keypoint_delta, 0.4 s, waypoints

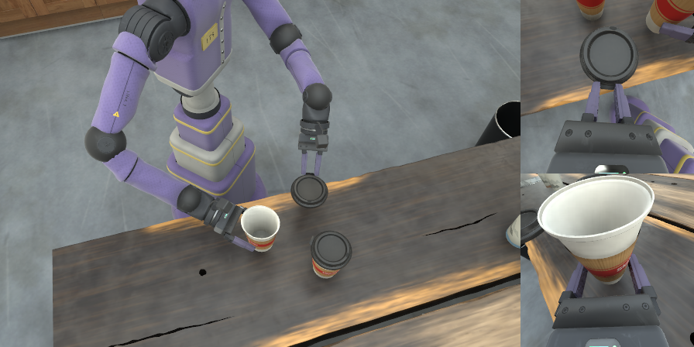R -19 895 387, 88 28 -38, -40 0 -92, 59. L 115 855 540, -6 77 -64, -100 0 9, 21. Camera 1746, -1 85 53, 100 1 0

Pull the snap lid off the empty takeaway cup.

R475504480481499427448498458 L496570499548499494507499505
